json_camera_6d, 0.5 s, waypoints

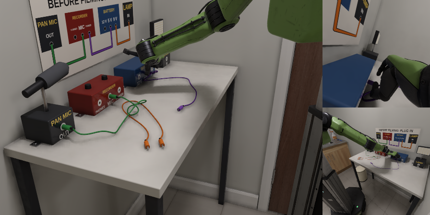R -45 -160 1266, -11 60 79, 38 -71 59, 11, tips 17 29 106, 17 65 108, 7 43 75, -10 40 66. Base. Camera 419, -2 -91 -41
{"arm": {"position": [-0.045, -0.160, 1.266], "rotation": [-0.917, -0.368, 0.152, 0.383, -0.712, 0.588], "gripper": 0.011, "thumb": [0.017, 0.029, 0.106], "index": [0.017, 0.065, 0.108], "middle": [0.007, 0.043, 0.075], "ring": [-0.010, 0.040, 0.066]}, "base": [0.000, 0.000, 0.000]}

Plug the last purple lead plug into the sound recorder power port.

{"arm": {"position": [-0.022, -0.190, 1.243], "rotation": [-0.928, -0.346, 0.135, 0.366, -0.792, 0.488], "gripper": 0.014, "thumb": [0.017, 0.027, 0.106], "index": [0.017, 0.067, 0.108], "middle": [0.007, 0.043, 0.075], "ring": [-0.010, 0.040, 0.066]}, "base": [0.000, 0.000, 0.000]}
